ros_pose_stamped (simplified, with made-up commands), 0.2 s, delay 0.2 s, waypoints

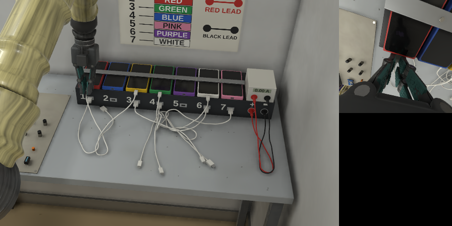R 761 3 101, -19 -6 -98, 29 -96 0, 11. Base. Camera -232 -666 974, 72 27 -64, 37 -93 3
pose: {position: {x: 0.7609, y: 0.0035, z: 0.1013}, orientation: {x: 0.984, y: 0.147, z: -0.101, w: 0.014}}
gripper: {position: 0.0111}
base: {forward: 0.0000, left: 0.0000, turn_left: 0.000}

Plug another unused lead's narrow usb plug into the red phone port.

pose: {position: {x: 0.7595, y: 0.0030, z: 0.1016}, orientation: {x: 0.983, y: 0.150, z: -0.105, w: 0.016}}
gripper: {position: 0.0233}
